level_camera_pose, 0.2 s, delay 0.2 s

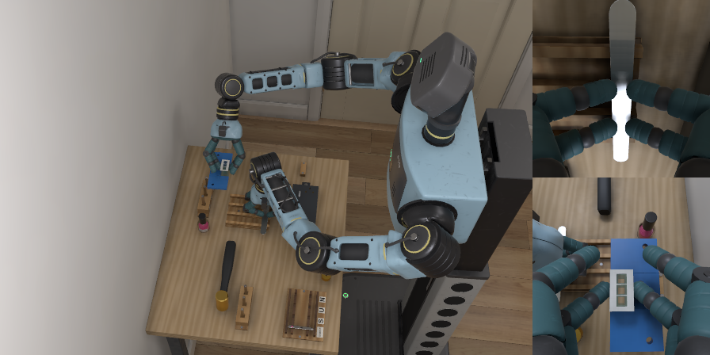R -111 1455 1030, -7 74 -67, -99 0 11, 36, tips 19 -26 131, 19 26 131, -19 17 130, -19 -16 130. L 3 1596 975, 0 100 0, 99 0 -11, 6, tips 19 11 109, 19 -11 109, -19 -11 109, -19 11 109. Base. Camera 1606, 0 82 57, 100 0 0
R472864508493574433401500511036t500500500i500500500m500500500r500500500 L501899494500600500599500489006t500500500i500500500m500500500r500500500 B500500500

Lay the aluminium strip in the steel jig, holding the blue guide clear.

Ri500501500m500486494r500514494 L511888493500600500599500489000t500497498i500505497m500504497r500496497
